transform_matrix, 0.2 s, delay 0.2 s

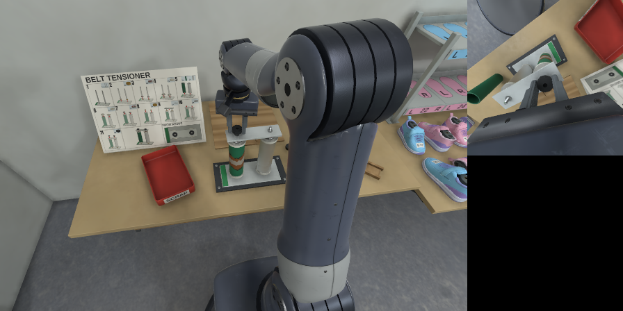R 502 64 248, 0 -1 -100, 23 97 -1, 30. Base. Head -8 51. Camera 16 143 729, 62 -9 -78, -14 -99 0
matrix: -0.973 0.230 0.000 0.502 0.230 0.973 -0.010 0.064 -0.002 -0.010 -1.000 0.248; gripper: 0.030
base: 0.000 0.000 0.000
head: -0.140 0.890

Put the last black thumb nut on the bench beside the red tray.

matrix: -0.972 0.234 -0.001 0.502 0.234 0.972 -0.010 0.065 -0.001 -0.010 -1.000 0.264; gripper: 0.020
head: -0.142 0.889
